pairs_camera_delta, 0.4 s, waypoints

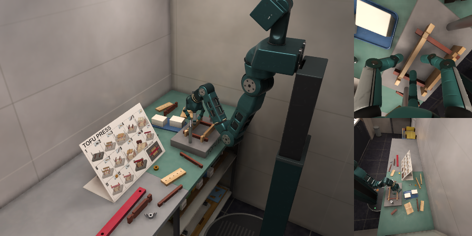R 100 9 1680, 4 75 66, 85 32 -41, 43, tips 0 -33 153, 24 14 153, -24 14 153. Base. Camera 1001, -1 -85 -53

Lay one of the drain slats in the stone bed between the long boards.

position x=-22 y=-37 z=+13 rotation rx=+2.5 ry=-1.7 rz=+3.7 grip=+31 thumb thumb_x=+0 thumb_y=-14 thumb_z=+0 index index_x=+16 index_y=+10 index_z=+0 middle middle_x=-16 middle_y=+10 middle_z=+0
